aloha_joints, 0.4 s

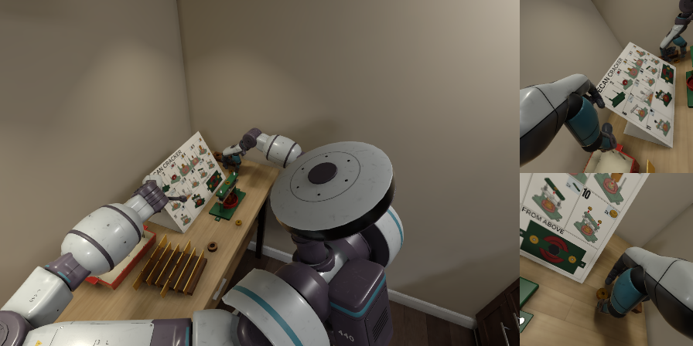R joints 76 51 -43 78 66 -61 -3, 864 -429 38, -1 0 -100, 95 31 -1, 23, tips 21 28 153, 22 88 154, 9 54 93. L joints 119 52 -92 123 43 -56 59, 730 80 233, 33 -7 -94, -84 43 -32, 23, tips 24 -28 133, 25 -89 136, 9 -54 93. Torso joints 454. Base. Camera -61 406 1011, 51 -59 -63, -73 -68 6
[2.076, 0.912, -1.613, 2.146, 0.752, -0.979, 1.025, 0.19, 0.024, -0.028, 0.133, 0.025, -0.089, 0.136, 0.009, -0.054, 0.093, 1.332, 0.896, -0.754, 1.368, 1.150, -1.072, -0.053, 0.19, 0.021, 0.028, 0.153, 0.022, 0.088, 0.154, 0.009, 0.054, 0.093, 0.454, 0.000, 0.000, 0.000]

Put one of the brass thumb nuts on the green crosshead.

[2.075, 0.912, -1.613, 2.145, 0.752, -0.978, 1.025, 0.19, 0.024, -0.028, 0.133, 0.025, -0.089, 0.135, 0.009, -0.055, 0.092, 1.312, 0.887, -0.756, 1.352, 1.141, -1.046, -0.063, 0.19, 0.021, 0.028, 0.153, 0.022, 0.088, 0.154, 0.008, 0.054, 0.094, 0.454, 0.000, 0.000, 0.000]
